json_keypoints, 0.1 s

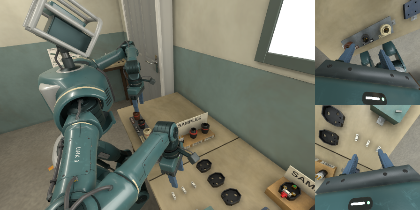R 278 -397 80, 12 -13 -98, -76 -65 0, 60. L 277 -12 179, 0 -1 -100, -63 -78 0, 70. Base. Camera 103 -684 598, 33 79 -53, 90 -43 -8
{"right": {"points": [263.5, -380.5, 198.3, 307.9, -370.8, 80.3, 247.1, -422.2, 80.1]}, "left": {"points": [276.8, -10.9, 299.3, 248.8, -46.7, 179.4, 305.3, 23.7, 179.1]}, "base": [0.0, 0.0, 0.000]}

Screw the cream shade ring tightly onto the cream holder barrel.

{"right": {"points": [263.7, -380.6, 198.0, 308.0, -370.9, 80.0, 247.2, -422.3, 79.8]}, "left": {"points": [277.2, -7.2, 298.9, 248.9, -42.5, 178.9, 305.4, 28.0, 178.8]}, "base": [-0.2, 0.0, 0.000]}
